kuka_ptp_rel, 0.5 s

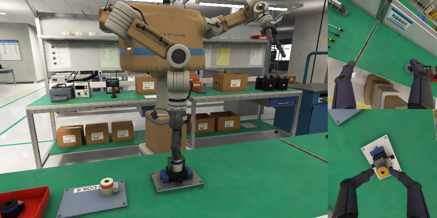R joints 83 11 -121 68 -57 5 12, 431 -188 112, 0 0 -100, -75 66 0, 38, tips 0 -28 146, 0 27 147. L joints 15 107 8 138 -58 6 -106, 370 371 455, 60 -21 -77, 16 -91 37, 126, tips 0 75 146, 0 -74 147. Torso joints 660. Base. Camera 955 -515 419, -85 46 -25, 47 88 0

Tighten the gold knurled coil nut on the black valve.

R: PTP_REL {A1 3.00, A2 -1.88, A3 -7.25, A4 1.71, A5 5.46, A6 3.68, A7 -54.95}
